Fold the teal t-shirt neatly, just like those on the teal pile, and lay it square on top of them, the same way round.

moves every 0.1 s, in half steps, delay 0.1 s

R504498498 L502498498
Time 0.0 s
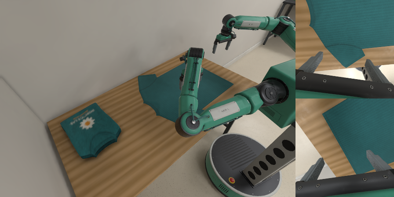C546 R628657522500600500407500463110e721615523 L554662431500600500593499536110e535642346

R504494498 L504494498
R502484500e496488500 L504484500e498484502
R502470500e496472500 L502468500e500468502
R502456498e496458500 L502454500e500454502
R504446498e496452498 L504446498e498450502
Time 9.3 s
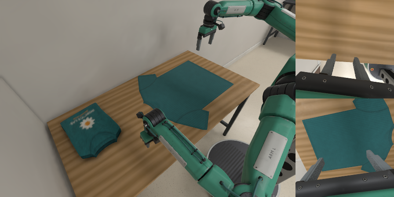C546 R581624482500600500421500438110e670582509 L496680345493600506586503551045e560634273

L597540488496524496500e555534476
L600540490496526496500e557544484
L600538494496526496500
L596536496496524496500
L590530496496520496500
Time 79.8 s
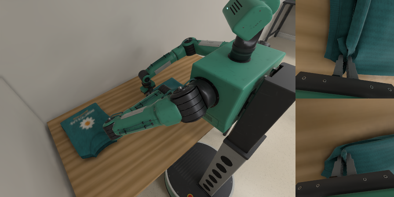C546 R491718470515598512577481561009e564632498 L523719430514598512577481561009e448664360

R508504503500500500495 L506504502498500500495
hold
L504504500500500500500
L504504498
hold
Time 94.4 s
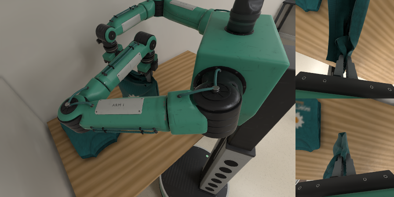C546 R450626432507599512551486585008e510565494 L493627406507599512551486585007e439594327

R482490493494522504500 L457490461494522502500
R480490493494526504500 L453490459494524504500
R480490493494528506500 L447490457492528504500
R478490493494530506500 L443490458492530504500e494464444
R478490495494530506500 L439490458492530506500e494450440
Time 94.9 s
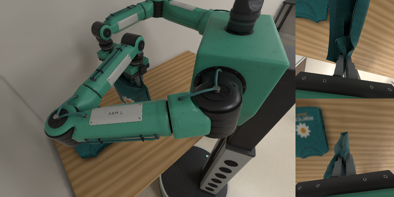C546 R444624430505600506570492571008e509565492 L480625395506600506569492572007e437591314

R478490495494530506500 L437490460494530506500e498460444
R480490495497530508500 L439490462494530506500
R480492493497530508500e496498494 L438490464494530506500
R480492493495530508500e496494494 L436490468495530508500
R482492495495530508500 L436494470495530508500
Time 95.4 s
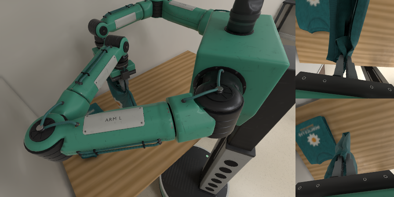C546 R438622429500600500587500550007e508565491 L463623385501600500587499550007e437582299

R484492495497530508500 L438494474495530508500
R484494495499530508500 L438494476497528508500
R484494493499530508500 L438494478497528508500
R486496493497528508500 L437494480497528508500
R486496493497528508500 L437496482499528508500
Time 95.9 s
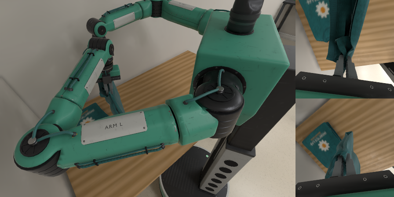C546 R432621427493600499597508525007e507565490 L445622379493600498596507526007e439580290

R486498493499528508500 L437496486499528508500
R484498495501528510500 L437498488499528508500
R484498495501528510500 L435498492499528510500
R482496497499528508500e491496489 L434498496499528510500
R480496499501528508500e489494485 L432496502501528508500
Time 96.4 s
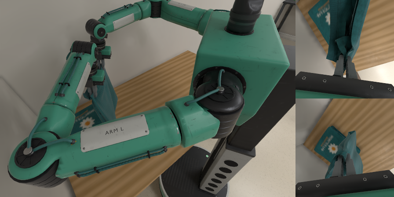C546 R428621426485599500599515500007e506565489 L427622375485599500599515501007e440579284

R478498503501528510500e489494485 L432496506501528508500
R476500502501528510500 L430498508501528510500
R474498504501528510500 L429496513501528510500e497492510
R472498506503526510500 L429498517503526510500e497496512
R470498508503526508500 L427496521503526510500e495512520
